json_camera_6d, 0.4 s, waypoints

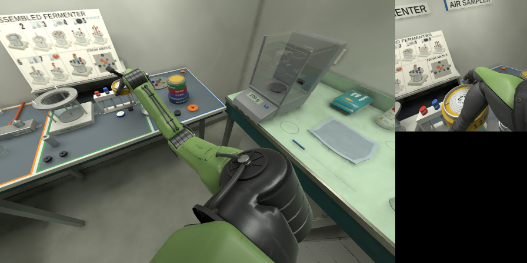R -365 -227 657, -75 26 61, 13 -84 52, 96, tips 10 -15 121, 21 116 118, 3 105 123, -14 102 120. Base. Camera 517, 0 -66 -75
{"arm": {"position": [-0.365, -0.227, 0.657], "rotation": [-0.649, -0.469, -0.600, 0.125, -0.843, 0.523], "gripper": 0.096, "thumb": [0.010, -0.015, 0.121], "index": [0.021, 0.116, 0.118], "middle": [0.003, 0.105, 0.123], "ring": [-0.014, 0.102, 0.120]}, "base": [0.000, 0.000, 0.000]}

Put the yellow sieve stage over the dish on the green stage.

{"arm": {"position": [-0.285, -0.292, 0.674], "rotation": [-0.645, -0.556, -0.524, 0.295, -0.814, 0.501], "gripper": 0.096, "thumb": [0.006, -0.007, 0.122], "index": [0.021, 0.116, 0.118], "middle": [0.004, 0.097, 0.123], "ring": [-0.012, 0.088, 0.121]}, "base": [0.000, 0.000, 0.000]}
